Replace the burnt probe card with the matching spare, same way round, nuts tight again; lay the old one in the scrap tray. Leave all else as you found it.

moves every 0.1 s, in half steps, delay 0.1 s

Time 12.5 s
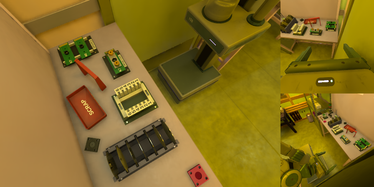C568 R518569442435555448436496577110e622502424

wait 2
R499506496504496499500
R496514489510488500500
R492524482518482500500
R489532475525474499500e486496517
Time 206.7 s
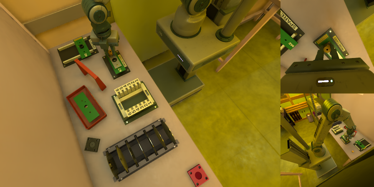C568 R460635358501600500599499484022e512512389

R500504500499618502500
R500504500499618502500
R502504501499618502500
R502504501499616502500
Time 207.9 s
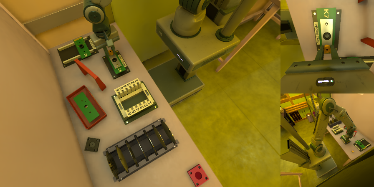C568 R460636359501600500411501455022e519513371

R504504500500618500500
R503504499500618500500
R504504497500616500500
R504504497500616500500
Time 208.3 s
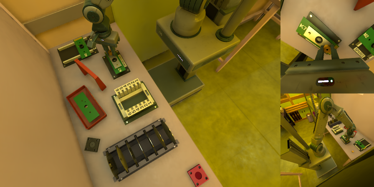C568 R460636359501600499407501537022e522515364

R504504497500610500500
R504504497502572501500
hold
R503504499500506500500
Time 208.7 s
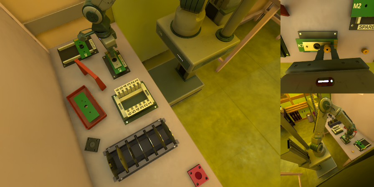C568 R460636359501600500446501584022e525518357

hold
hold
R503504499500454500513
R501502498500406500500
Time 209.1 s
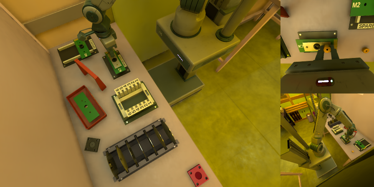C568 R460636359500600500444501583022e525518357

R498500499500386500500
R496496498500386500500
R498498499500386500500
R498500499500384500500
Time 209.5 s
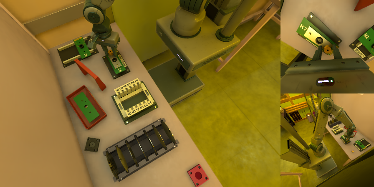C568 R460636358501600500401501516035e522515364

R500500500500384500500
R500500500500386500500
R499500502500386500500
R500500500501386498500
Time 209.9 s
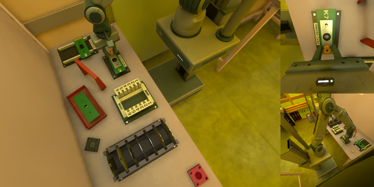C568 R460636358500600500422500438035e520513371

R500500500501386498500
R500500500500386500500
R499500502500386500500
R500500500501386498500
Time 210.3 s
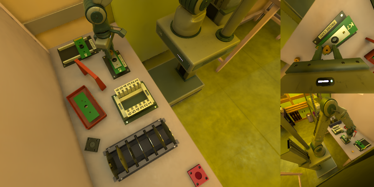C568 R460636358500600500493500400035e517512377

R500500500501386498500
R500500500500386500500
R499500502500386500500
R500500500500384500500
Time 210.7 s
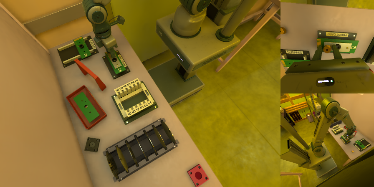C568 R460636358501600500569499428035e515512383

R500500500501384498500
R500500500501386498500
R500500500500386500500
R500502500500386500500
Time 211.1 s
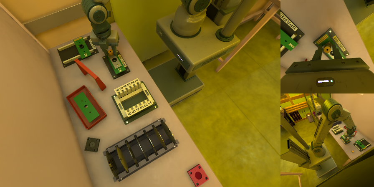C568 R460636358501600500600499503035e512512388

R502502501500386500500
R500500500500386500500
R499500502503386499500
R499500502503386499500
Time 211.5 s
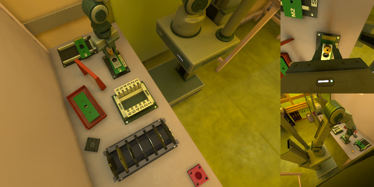C568 R460636358501600499565500576035e509513394

R500500500501384498500
R500500500498392499465
R500500500500428500500
R500502500500468500500
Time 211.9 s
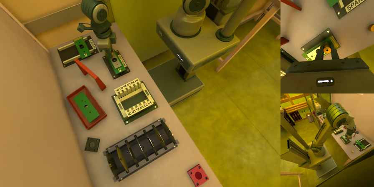C568 R460636358501600499493501600022e506514401

R500502500500494500500
R500502500500514500500
R500500500500552500500
R500500500500592500500
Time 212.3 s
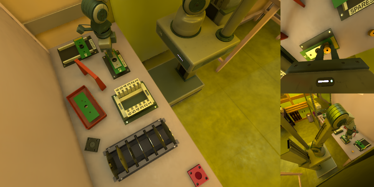C568 R460636358501600500493500600022e506514401

R500500500499612502500
R501500498499614502500
R501500498499614502500
R501500498499616502500
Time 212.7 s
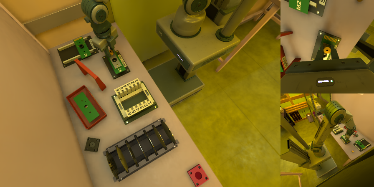C568 R460636358501600500566499575022e508513396

R501500498499616502500
R499500497499614502500
R499498497499614502500
R499498497499614502500
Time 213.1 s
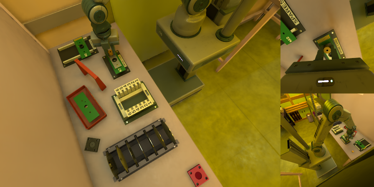C568 R460636359501600500600499501022e511512390

R499498497499614502500
R499498497499614502500
R499498497499616502500
R499498497501616503500
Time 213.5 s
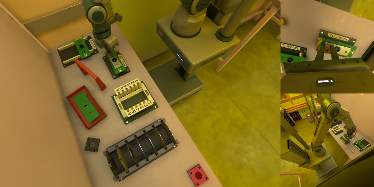C568 R460636359502600500568499427022e513512385

R499498497501614503500
R498498499501614503500
R498498499501614503500e518502467
R498498499501616503500
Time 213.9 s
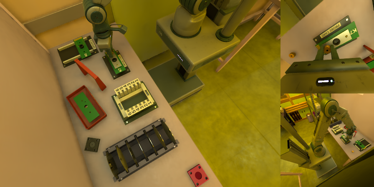C568 R460636358502600500492500400022e516512379

R498498499501616503500
R500498500499614502500
R500498500499614502500
R500498500500614500500
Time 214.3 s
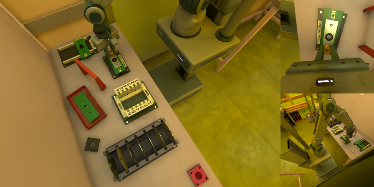C568 R460636358501600499421500439022e519513372

R500498500500614500500
R501496498502616501500
R503496499502616501500
R503496499500614500500
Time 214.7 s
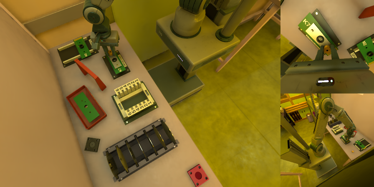C568 R460636358501600500402501518022e522515366

R503496499500614500500
R503496499500606500500
R503496499500568500500
R503496499500526500500
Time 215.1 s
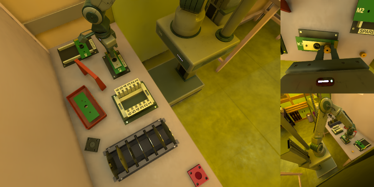C568 R459636358501600499442501582022e524517358

hold
R503496499500500500500
hold
R503496499500492500511
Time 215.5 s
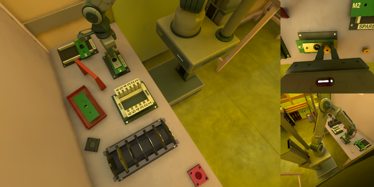C568 R459636358501600499447501585022e525518357

R503496499500452500500
R502498501500410500500
R501502503500388500500
R499500502500384500500
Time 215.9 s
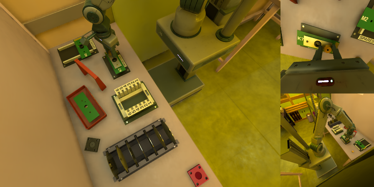C568 R460636358501600499417501555033e524516360

R500500500500384500500
R498500499500386500500
R500500500500386500500
R500498500500386500500
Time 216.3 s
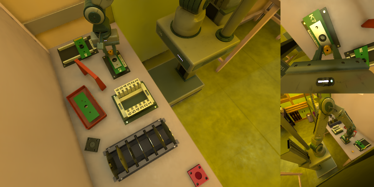C568 R460636358501600500403501475033e521514368

R500500500500386500500
R500500500500386500500
R500500500500386500500
R499498502501384498500
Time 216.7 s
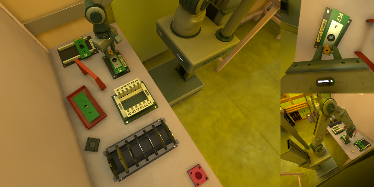C568 R460636358500600499453500412033e518513374

R499500502501384498500
R500500500500386500500
R502500501500386500500
R500500500500386500500
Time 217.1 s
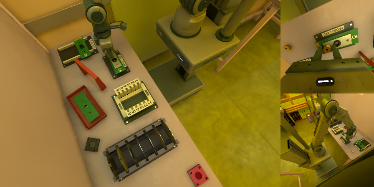C568 R460636358501600499534499406033e516512380

R498500499500386500500
R500500500500386500500
R500500500502386501500
R499500502502386501500
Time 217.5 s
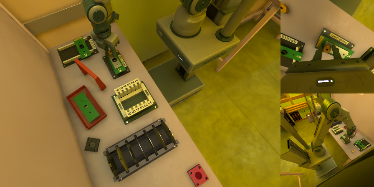C568 R460636358501600499592499462033e513512386

R500500500501384498500
R500500500501386498500
R500502500501386498500
R500502500500386500500
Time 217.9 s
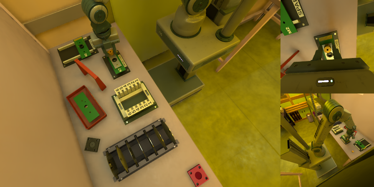C568 R460636358501600500590499543033e511512391

R499500502500386500500
R499500502500386500500
R500500500501384498500
R500500500501392498467
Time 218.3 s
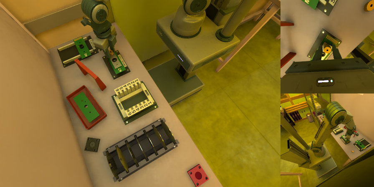C568 R460636358501600499529500596033e508514397

R500500500500428500500
R500500500500468500500
R500500500500494500500
R500500500500512500500
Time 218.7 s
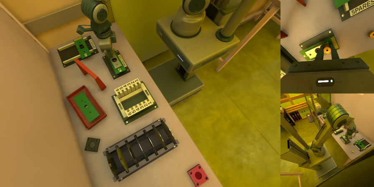C568 R460636358501600500485501599022e505515402

R500500500500552500500
R500500500499592502500
R500500500499612502500
R501500498499614502500
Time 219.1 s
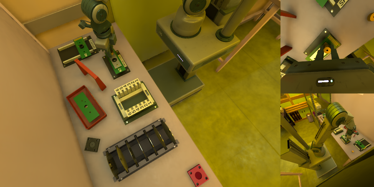C568 R460636358501600499530500595022e507514399

R501500498499614502500
R501498498499614502500
R501498498499616502500
R499498497499616502500
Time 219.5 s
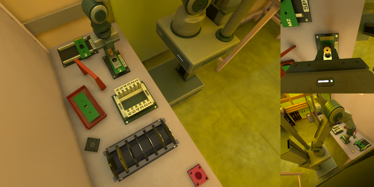C568 R460636359501600500591499542022e510513393

R499498497499614502500
R499498497499614502500
R499498497499614502500
R499498497499614502500
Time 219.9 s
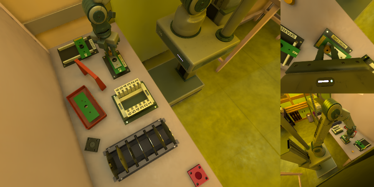C568 R460636359502600500592499461022e512512387

R499498497499614502500
R499498497499616502500
R499498497501616503500e518500467
R498498499501614503500
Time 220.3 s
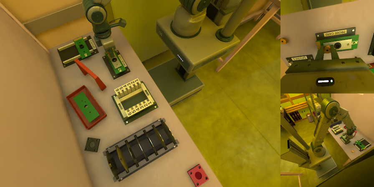C568 R460636358502600500533499405022e515512382

R498496499501614503500
R498496499501616503500
R498496499501616503500
R498496499499614502500
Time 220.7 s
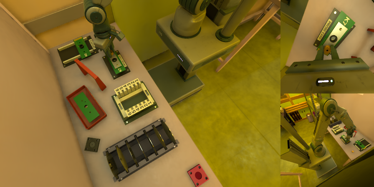C568 R460636358501600500452500412022e518513376

R500496500500614500500
R500496500500614500500
R500496500500614500500
R500496500502614501500
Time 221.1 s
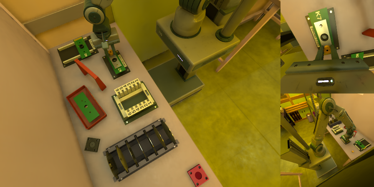C568 R460636358501600499403501476022e520514369

R502496501502616501500
R503496499500616500500
R503496499500614500500
R503496499500606500500
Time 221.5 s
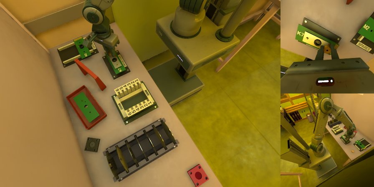C568 R460636358501600499417501556022e523516362

R503496499500568500500
R503496499500526500500
hold
R504496500500500500500
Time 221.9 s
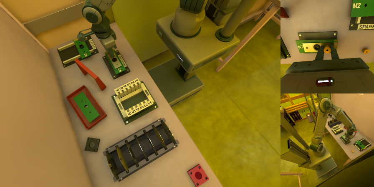C568 R459636358501600499446501584022e525518357

hold
R504496500500492500511
R504496500500452500500
R503496499500410500500
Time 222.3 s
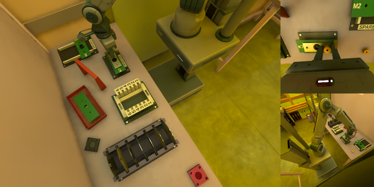C568 R460636358501600499443501582033e525518357

R499500502500388500500
R497500501500384500500
R502500501500384500500
R500500500500386500500
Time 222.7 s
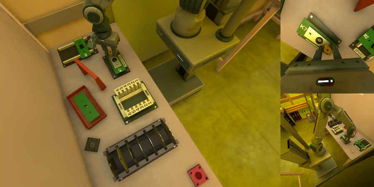C568 R460636358501600499401501516033e522515364

R499500502500386500500
R500500500500386500500
R500500500500386500500
R500500500500386500500
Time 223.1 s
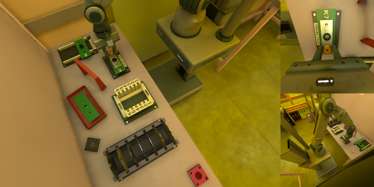C568 R460636358501600500422500438033e520513371

R499500502500384500500
R500500500500384500500
R500500500501386498500
R500500500503386499500
